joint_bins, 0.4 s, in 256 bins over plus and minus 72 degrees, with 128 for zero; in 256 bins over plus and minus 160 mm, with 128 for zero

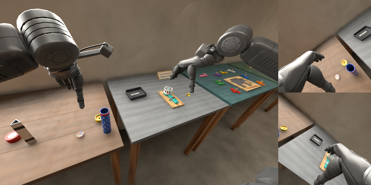R joints 33 107 0 112 101 -71 22, 420 -437 257, 0 1 -100, 100 0 0, 96, tips 15 -12 123, 21 106 124, 4 106 125, -13 107 122, -28 104 102. L joints 116 12 -78 93 70 -98 78, 519 -39 247, 0 0 -100, -100 0 0, 96, tips 15 12 123, 21 -106 124, 4 -106 125, -13 -107 122, -28 -104 102. Torso joints 180. Base. Head -30 28. Camera 159 -52 496, 68 -44 -59, -49 -87 8

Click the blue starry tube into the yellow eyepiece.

127 129 129 128 128 128 129 255 128 128 128 128 128 128 128 128 128 128 128 128 128 128 128 128 129 128 128 128 128 128 255 128 128 128 128 128 128 128 128 128 128 128 128 128 128 128 128 133 85 122 128 128
